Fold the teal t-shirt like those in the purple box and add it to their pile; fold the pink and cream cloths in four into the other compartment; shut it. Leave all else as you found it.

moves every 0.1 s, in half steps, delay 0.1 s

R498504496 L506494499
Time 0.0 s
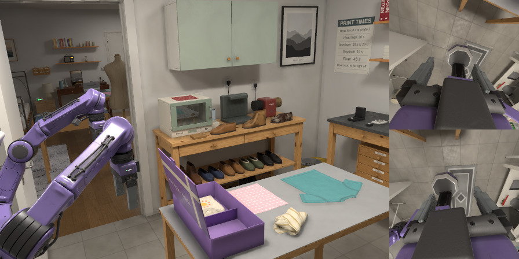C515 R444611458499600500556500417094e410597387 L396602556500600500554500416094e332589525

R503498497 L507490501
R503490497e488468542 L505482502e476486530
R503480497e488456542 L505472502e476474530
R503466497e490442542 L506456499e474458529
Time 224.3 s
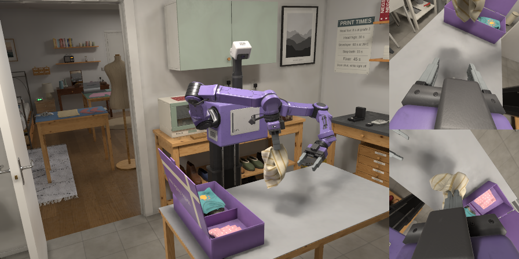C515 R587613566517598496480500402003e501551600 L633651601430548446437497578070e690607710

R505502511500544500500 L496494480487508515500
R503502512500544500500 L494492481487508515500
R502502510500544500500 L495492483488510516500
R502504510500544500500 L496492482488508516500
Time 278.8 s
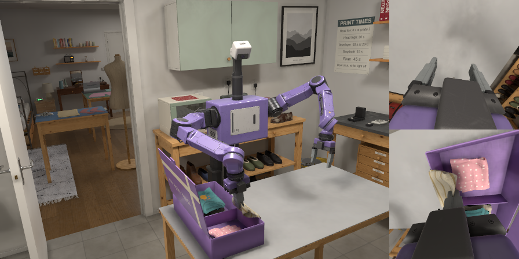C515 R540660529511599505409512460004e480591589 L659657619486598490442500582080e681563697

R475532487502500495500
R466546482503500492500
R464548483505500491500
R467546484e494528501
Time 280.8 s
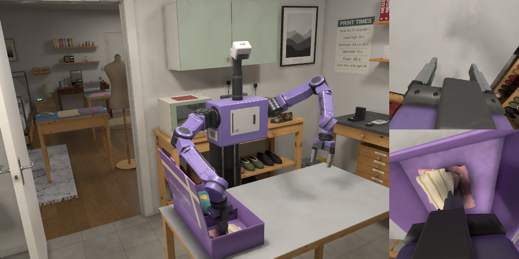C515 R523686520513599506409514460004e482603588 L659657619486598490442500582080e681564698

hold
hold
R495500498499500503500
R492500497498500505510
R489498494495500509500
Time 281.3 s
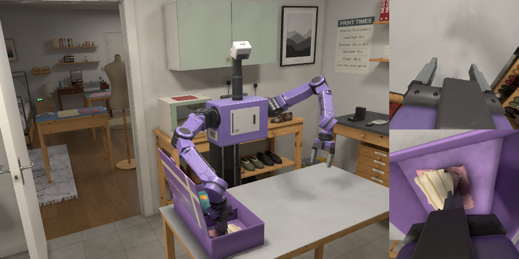C515 R522686520512599506409514460006e482603588 L659657619486598490442500582080e681564698

R489496494494500511510
R487494495491500515500
R483494497492502517500
R479496496490500517500
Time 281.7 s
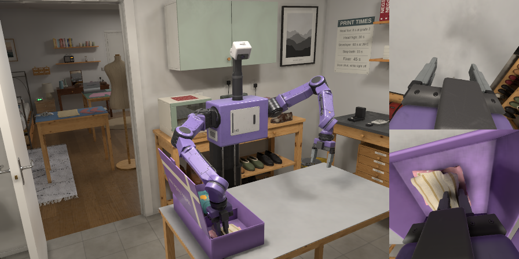C515 R520685519505600502408505460024e482601588 L659657619486598490442500582080e681564698

R473498499492500517500e487496506
R471498500492500517500
R470498502492500517503
R472496501490500517500
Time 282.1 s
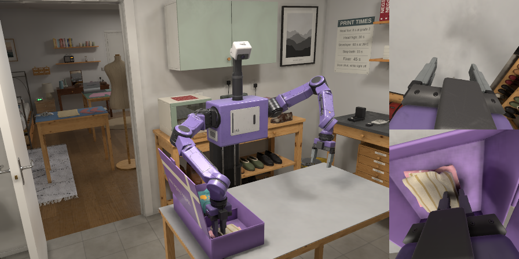C515 R516685519497600498408496460025e480600589 L659657619486598490442500582080e681564698

R478494501492500517500
R487488501494500511500
R495478502497500508503
R502466504
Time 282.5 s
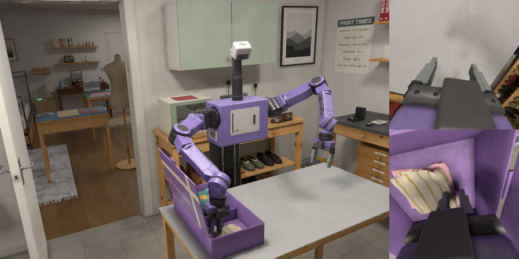C515 R513683520488599494409487460030e478599589 L659657619486598490442500582080e681564698

R506454504500500500510
R511450506
R515450509503500497510
R519450509503500497500
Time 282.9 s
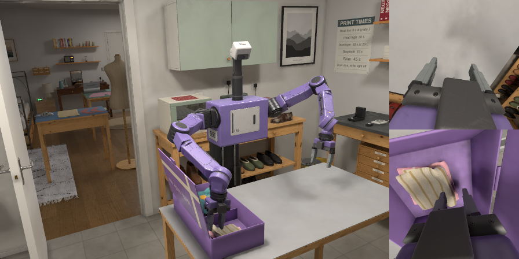C515 R515676520488599494409487460050e477595590 L659656619486598490442500582080e681564698

R525448511504500494510
R532448512e498486501
R537446514504500494510
R540446515502500495500
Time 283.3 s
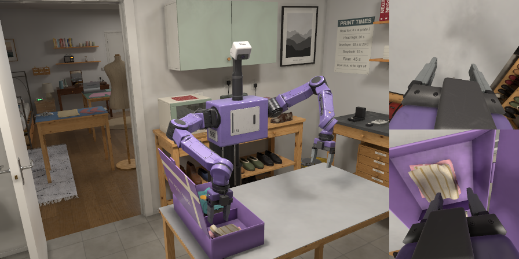C515 R518669522491599495409490460070e476593591 L659656619486598490442500582080e681564698

R544444515504500494510
R549444517504500494500
R550446519
R537458514
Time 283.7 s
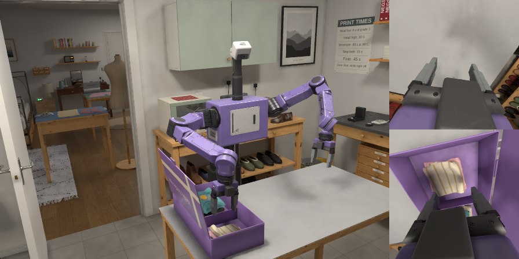C515 R526659524494600497408494460080e478589590 L659657619486598490442500582080e681564697

R522476510501500497500
hold
hold
hold
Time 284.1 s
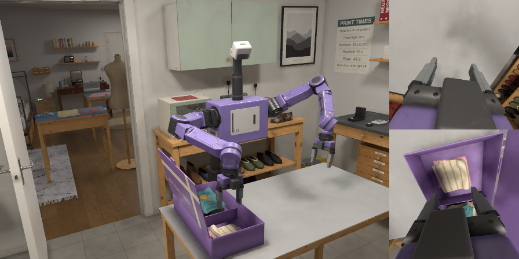C515 R529656526495600498408495460080e478588590 L659657619486598490442500582080e681564697

hold
R499476503499500498497
R495452504498500495495
R490432507497500493500e468486516
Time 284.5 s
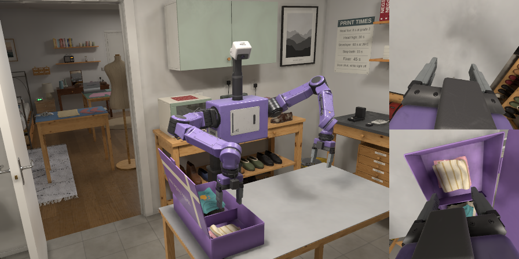C515 R529655526496600497408495460075e477587591 L659657619486598490442500582080e681564698

R484426509496500491500
R481426511496500491500
R478426510496500491495
R474426511498502490500
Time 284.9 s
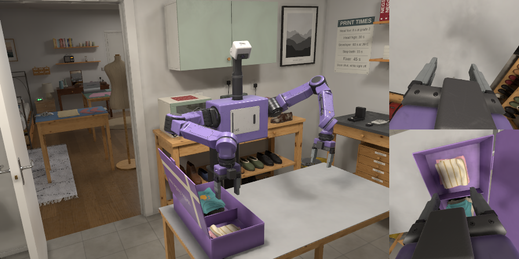C515 R527644527501600495408499460070e471584594 L659656619486598490442500582080e681563697

R471426513498500490500
R468426512498500490500
R466428513496500491495
R464428512496500491500
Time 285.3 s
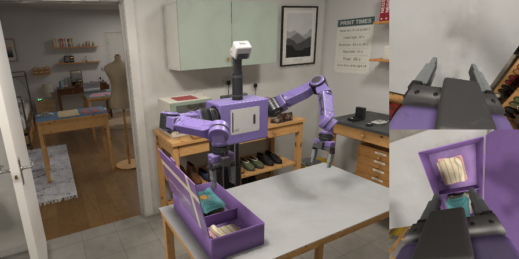C515 R522630529507599493408503460065e465582598 L659657619486598490442500582080e681563697

R460430513496502491500e465504524
R454426514496500491500e464504527
R447424513497500488495
R433418512496500486500
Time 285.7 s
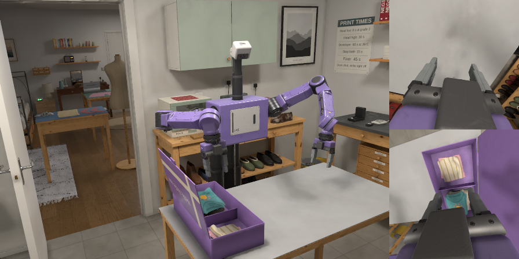C515 R516620531511599490408507461060e460583603 L659657619486598490442500582080e681563697

R422416511496500486500
R412420509494502487500
R407426506494502487495
R408440504494500487500
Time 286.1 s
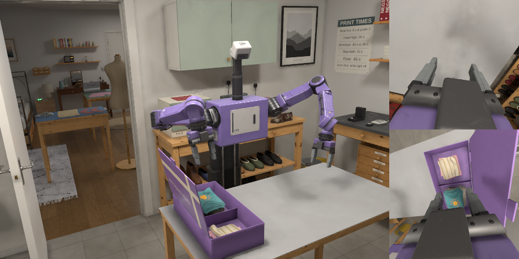C515 R502606533520597487409513461055e454584609 L659656619486598490442500582080e681563697

R411456502494500487500
R415474501
R419490499498500495497
R421498496
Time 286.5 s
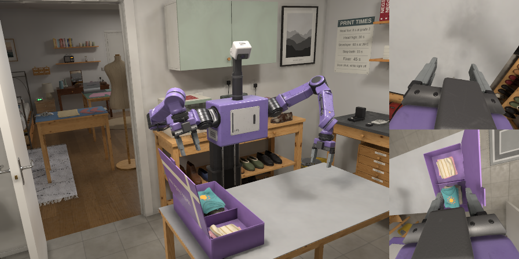C515 R490600534525596484410517460052e449586613 L659656619486598490442500582080e681563697

R427504493
R429508492
R432510491
R451508493501500502500
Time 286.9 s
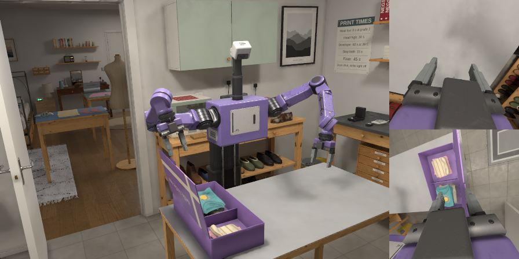C515 R478601533526595484410518460052e448588615 L659657619486598490442500582080e681563697

R472504497501500502497
R490502498501500502497
hold
hold
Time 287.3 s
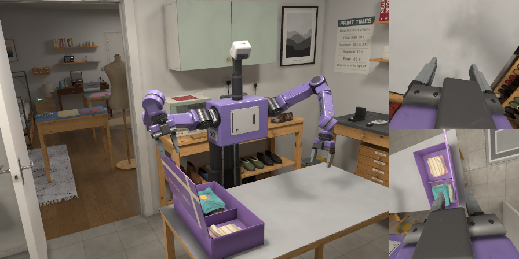C515 R473602532525595485410517460049e448588615 L659656619486598490442500582080e681563697

hold
hold
hold
R503510501500500500496
R505522502500500500491
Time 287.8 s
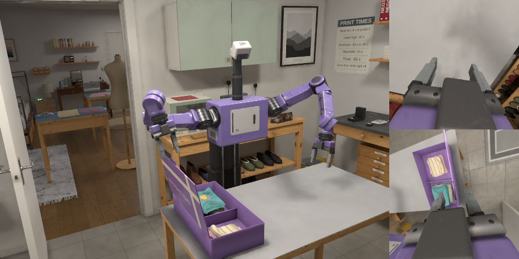C515 R473602532525596485410517460047e448588615 L659656619486598490442500582080e681563697

R507532501
R507534501500500500491
R507534501
R507532501500500500491
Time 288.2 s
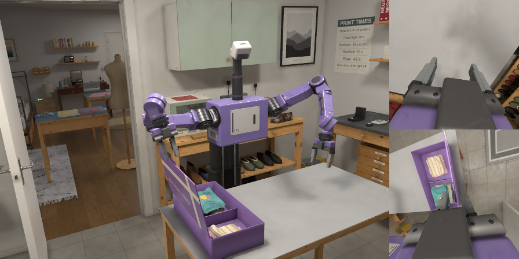C515 R474607532525596485410517460031e447590616 L659656619486598490442500582080e681563697

R506528499
R504522500
R504514500
hold
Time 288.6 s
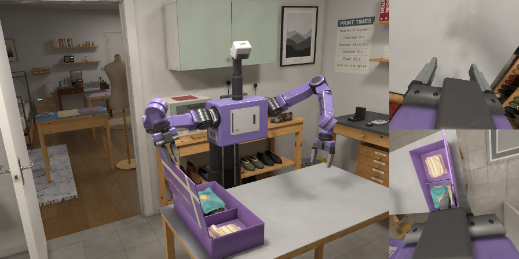C515 R475611532525596485410517460022e446591617 L659657619486598490442500582080e681563697

hold
R500500500499500498494
hold
hold
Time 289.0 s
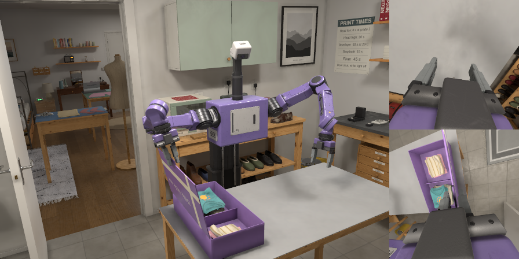C515 R475612532525595484410517460016e446592617 L659657619486598490442500582080e681563697

hold
hold
hold
R506498504499500503500
R511498506498500505500
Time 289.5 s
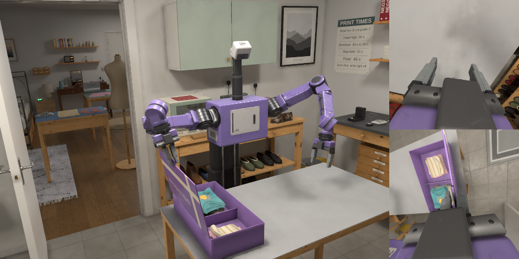C515 R476611532525595484410517460016e446592617 L659657619486598490442500582080e681563697

R517496510497500508500
R520496511495500509500
R525496511496500511500
R527496512496500511500
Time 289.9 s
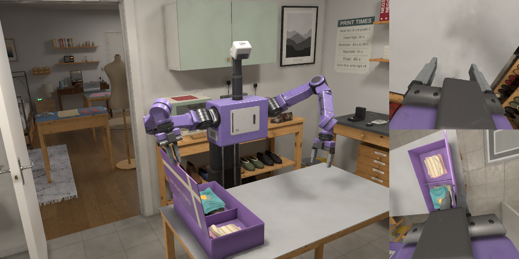C515 R479611534520596482409512460016e446592617 L659656619486598490442500582080e681563697

R531496515495500513500
R533496516495500513500
R536496517493500514500
R537498519493500514500
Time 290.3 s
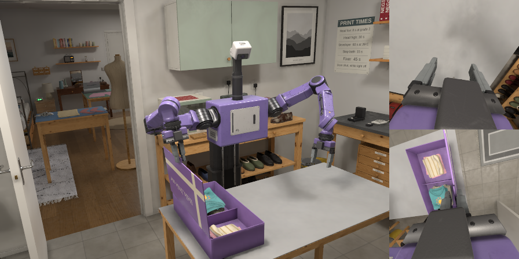C515 R483610536514597480409505460016e446592617 L659657619486598490442500582080e681563697

R539498520492500517500
R542500521492500517500
R546502521490500517500
R547504523491500519500
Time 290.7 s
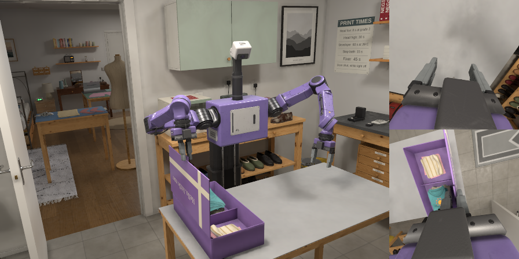C515 R491610539504597475409493460016e446591617 L659656619486598490442500582080e681563697

R550506524491500519500
R553508525491500519500
R555512526491500519500
R556516528490500522500
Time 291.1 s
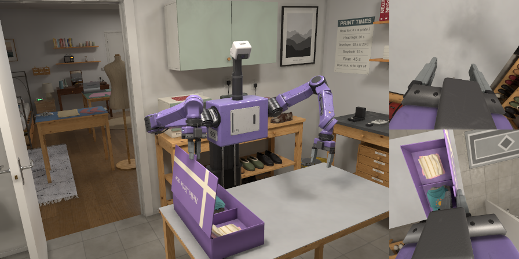C515 R499612543493595470410481461016e447590615 L659657619486598490442500582080e681563697

R558518527490500522500
R558522527490500522500e524484474
R558526527490500522500
R558528527488500523500
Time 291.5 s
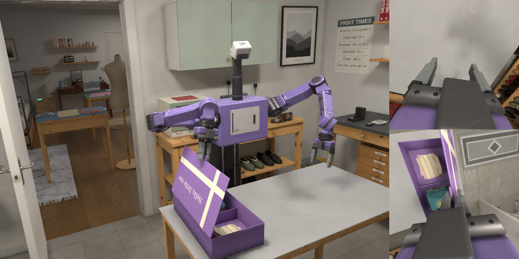C515 R507615546483592466413470462016e451587611 L659657619486598490442500582080e681563697

R556532528489500525500 L500500500
R556534528489500525500
R553538527489500525500
R553540525489498525500
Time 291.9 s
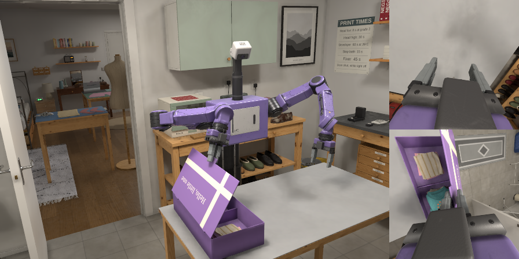C515 R516620550470587461418456465016e457582606 L659657619486598490442500582080e681563697

R551544526489498525500
R549546522488500523500e561478460
R547548523488500523500
R546548521488500523500
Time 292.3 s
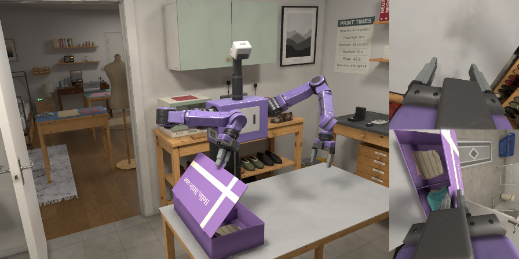C515 R524627554459580455425443467016e466578599 L659657619486598490442500582080e681563697

R544550520488500523500
R542550521490500522500
R539552520490500522500
R536552517490500522500e587490470
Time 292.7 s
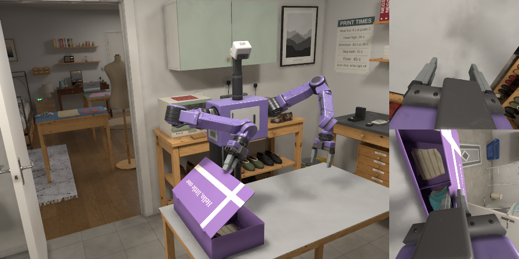C515 R531635557449571451433432471016e479574593 L659657619486598490442500582080e681563697

R533552516490500522500e586498473
R531552515490498522500
R528552514491498519500
R525552513491500519500
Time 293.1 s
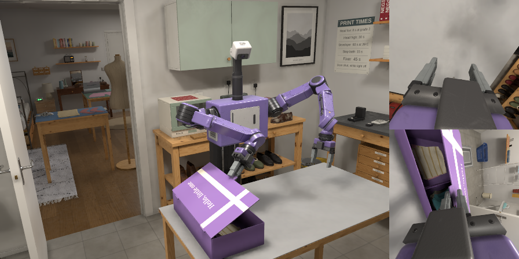C515 R536643559441562448442423475016e493574589 L659657619486598490442500582080e681563697

R522550510490500517500
R520550511490500517500
R517548508492500517500e571522493
R514546507494500516500
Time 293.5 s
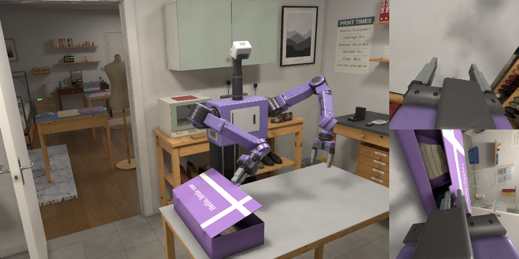C515 R540651560435553445450416479016e506575587 L659657619486598490442500582080e681563697

R511544506494500516500
R509542505493500514500
R507540506493498514500
R506536504494498511500
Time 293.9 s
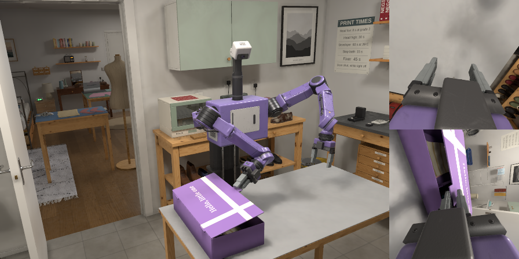C515 R542659561431544443458411482016e515579587 L659657619486598490442500582080e681563697

R505534502494500511500e538526501
R503530503495500509500e533528501
R503528501495500509500
R503524501497500508500
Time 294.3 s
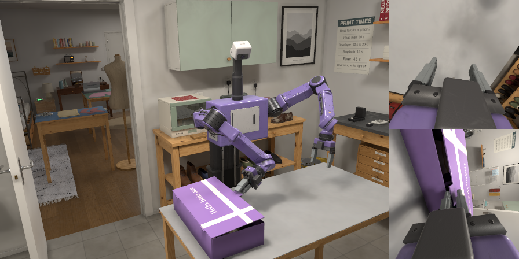C515 R542664562428539442463408484016e521583587 L659657619486598490442500582080e681563697

hold
hold
hold
hold
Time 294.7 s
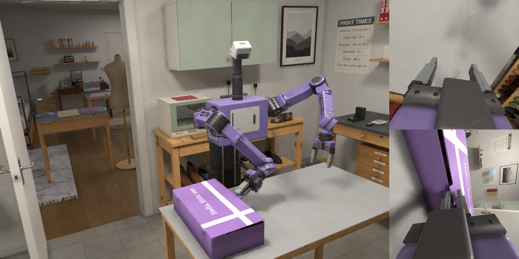C515 R543665562428537442465408485016e524585587 L659657619486598490442500582080e681563697

R498504501
R498508501499500503500
R498512501
R500512500497500503500
R500512500497500503500
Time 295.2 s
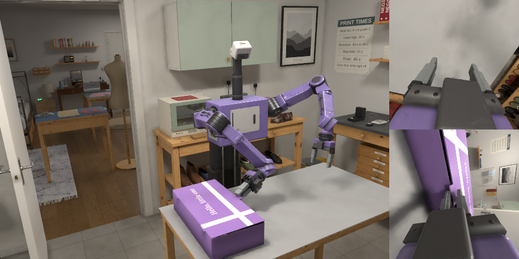C515 R542667562427536442466407485016e525586587 L659657619486598490442500582080e681563697

R500514500
R500514500500500504500
R500512500
R500508500499500503500
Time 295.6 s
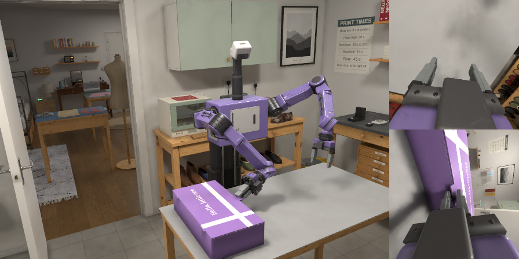C515 R542669562426534442468406486016e527588587 L659657619486598490442500582080e681563697

hold
hold
R501502502
hold
hold
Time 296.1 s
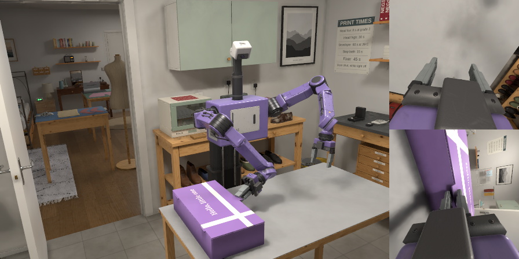C515 R542669562426533441469406487017e528588587 L659657619486598490442500582080e681563697

R501504502
R501506502
hold
R501508502
R500510500
R500512500
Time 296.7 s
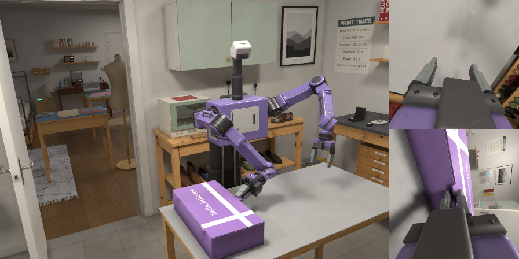C515 R542670562426532441469406487018e528589588 L659656619486598490442500582080e681563697

hold
hold
hold
R501504502503500497511e489506496
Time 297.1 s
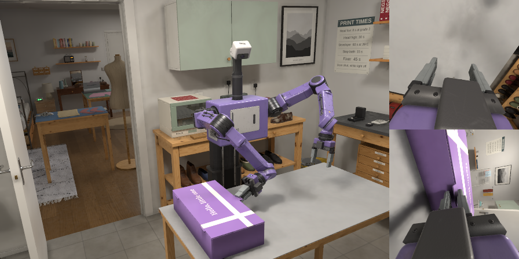C515 R543670562426532441470405487019e529589588 L659656619486598490442500582080e681563697

R503498503503500497521
R511490506
R516486512499500498510
R528488523
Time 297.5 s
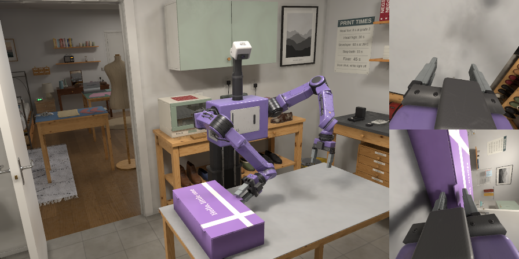C515 R544669562426533441469406486050e528589588 L659657619486598490442500582080e681564697

R535492528500500500510
R540492530
R542494531502500499505
R541492532503502492500
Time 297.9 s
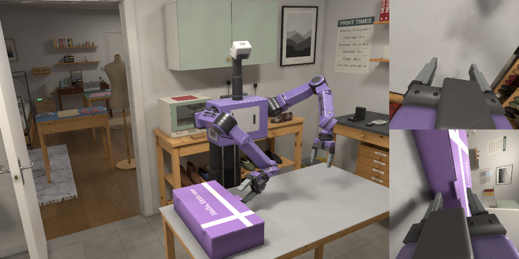C515 R549668566426533441469406486065e535587590 L659657619486598490442500582080e681563697

R541490532507502486505
R539486533511504480500
R538482531514504478505
R538476531514504476500e481478496
